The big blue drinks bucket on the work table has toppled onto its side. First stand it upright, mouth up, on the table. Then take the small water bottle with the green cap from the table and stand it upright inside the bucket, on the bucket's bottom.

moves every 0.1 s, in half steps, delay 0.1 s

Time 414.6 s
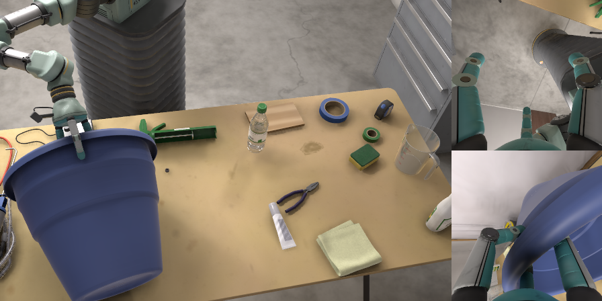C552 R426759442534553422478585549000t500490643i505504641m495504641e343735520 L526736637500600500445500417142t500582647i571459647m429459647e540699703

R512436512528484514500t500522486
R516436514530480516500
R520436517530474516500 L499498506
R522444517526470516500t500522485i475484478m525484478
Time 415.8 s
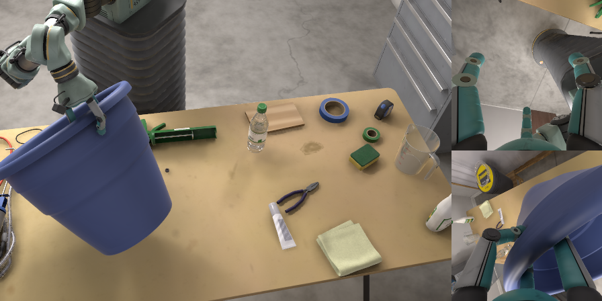C552 R440741449540587471428549548000t500491643i505505642m495505642e378737500 L526736637500600500445500417142t500582647i571459647m429459647e540699703

R531494521511462522500i475483477m526483477e552456491
R534496519511462522500e551456495
R534498519511462524500e555456498
R534500519509462525500e557456498
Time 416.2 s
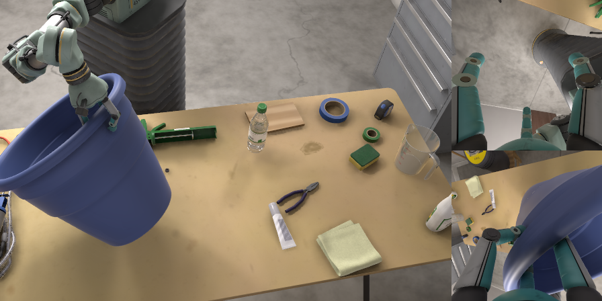C552 R446741452534593486413537532000t500490644i505505642m495504642e385730499 L526736637500600500445500417142t500582647i571459647m429459647e540699703

R533502521509462525500e557456500
R533506521507462525500e552458503
R533512521504462527500e552460505
R533518521502462527500e552466505
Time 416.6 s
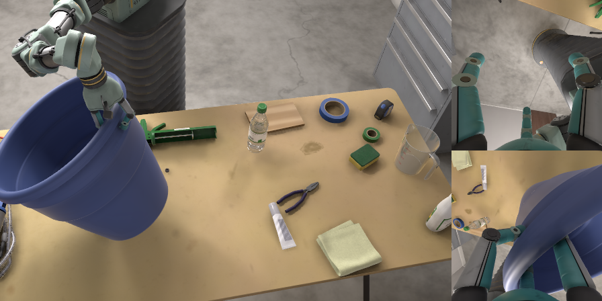C552 R452745455523597497403523509000t500490644i505504642m495504642e393724499 L526736637500600500445500417142t500582647i571459647m429459647e540698703

R533522521500462528500e552470505
R533526521498460528500e551474507
R535528521498460528500e551476507
R535530521498462528500e553480508
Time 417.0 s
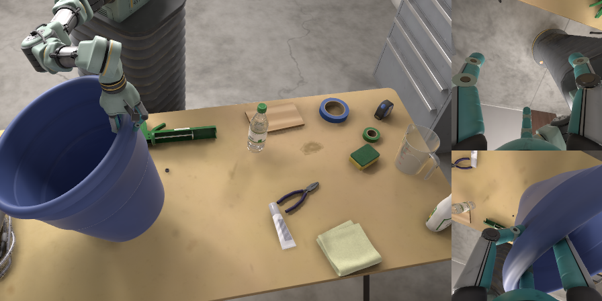C552 R457750458512599500402512487000t500489644i505504642m495504642e400720499 L526736637500600500445500417142t500582647i571459647m429459647e540699703

R533526521498464526500e553484508
R527524520496470526500e551490507
R522518517497474522500e545494508
R516510514497482520500e539492508
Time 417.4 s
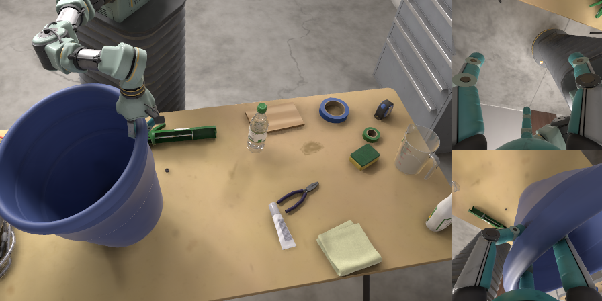C552 R462756460502600500405502468000t500488644i505504642m495503642e406719499 L526736637500600500445500417142t500582647i571459647m429459647e540698703

R512504512498486516500e531492508
R507498509496494514500e525492508
Re517494506
R499492504494500511500
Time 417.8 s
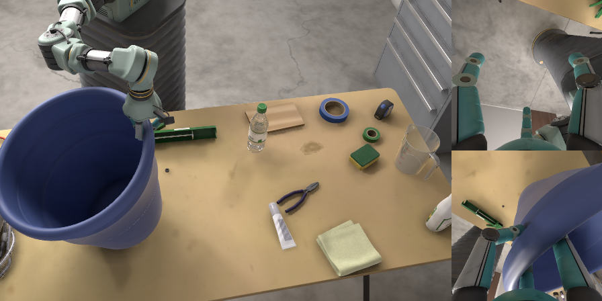C552 R464757461498600500407498462000t500488644i505503642m495503642e408719499 L526736637500600500445500417142t500582647i571459647m429459647e541698703

hold
hold
R505496509494500511500
R512502512494500513500
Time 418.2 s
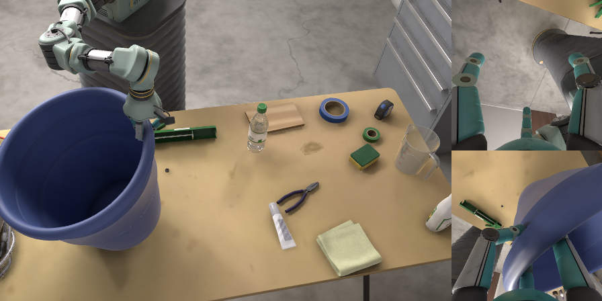C552 R464758461497600499407496462000t500488644i505503642m495503642e409719499 L526736637500600500445500417142t500582647i571459647m429459647e540698703

R522514517492498517500e530500504
R531522521491498519500e538502505
R537528523489498521500e546504506
R541532524491500523500e553506510
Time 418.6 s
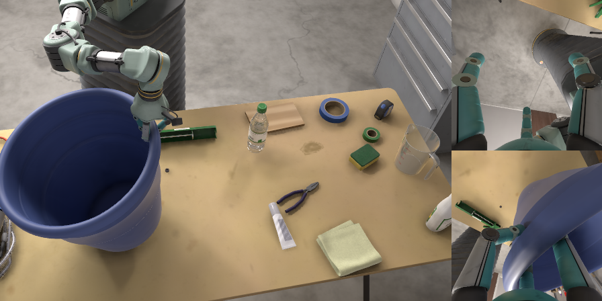C552 R469762463492600496408491462000t500488644i505503642m495503642e413720499 L526736637500600500445500417142t500582647i571459647m429459647e541697703

R541534524491500521500e555508508 Le497508495
R543532522491500519500e559508512
R543534522494500517500e557512512 Le495512495
R539528522494500517500e559510514
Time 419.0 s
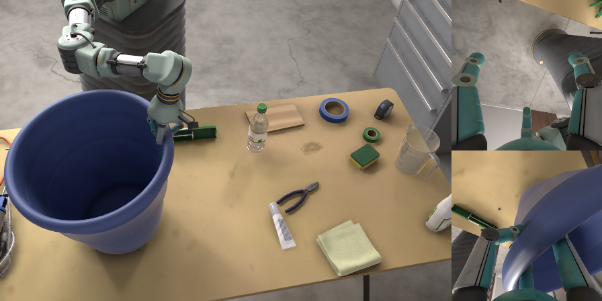C552 R476769466483598492409482462000t500488644i505503642m495503642e422722499 L526736637500600500445500417142t500582647i571459647m429459647e541698703

R537526521e551512513
R532522519496500512500e543510510 Le496502497
R528522516497500508500e538510514
R522520515e537512513
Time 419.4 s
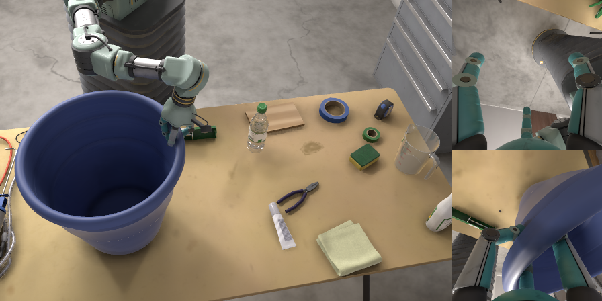C552 R482774469478597490410476462000t500489644i505503642m495503642e429725501 L526737637500600500445500417142t500582647i571459647m429459647e541698703

R519510511497500506500e527506510
R513508510e521508507 Le499506496
Re515504508
R501504504503500496500i475485478m525485477
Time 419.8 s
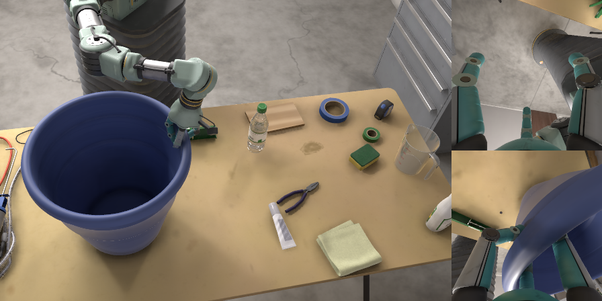C552 R485777470477597489411475463000t500489644i505503642m495503642e432726501 L526736637500600500445500417142t500582647i571459647m429459647e541698703

Rt500515490i484490487m516491486
Rt500496499i504502499m496502499
Rt500482502i519510504m481511504
Rt500481503i521511505m480511505
